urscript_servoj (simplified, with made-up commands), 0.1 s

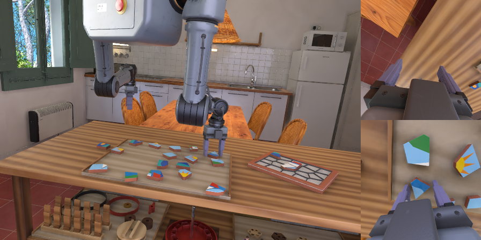R joints -3 -1 -30 91 64 -88 93, 361 -128 32, 0 0 -100, -79 61 0, 60. L joints 5 4 35 97 3 -104 -72, 389 495 133, 0 0 -100, -57 -82 0, 94. Torso joints 595. Base. Camera -558 -682 423, 75 62 -23, 65 -76 7
right: servoj([-0.0442, -0.0112, -0.5231, 1.5902, 1.1142, -1.5389, 1.6309])
right: rq_move(93)
left: servoj([0.0928, 0.0737, 0.6030, 1.6950, 0.0440, -1.8159, -1.2509])
left: rq_move(0)
set_torso([0.595])
set_base([0.000, 0.000, 0.0000])

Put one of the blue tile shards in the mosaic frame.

right: servoj([-0.0441, -0.0110, -0.5243, 1.5903, 1.1149, -1.5391, 1.6317])
right: rq_move(142)
set_base([0.000, 0.000, 0.0004])
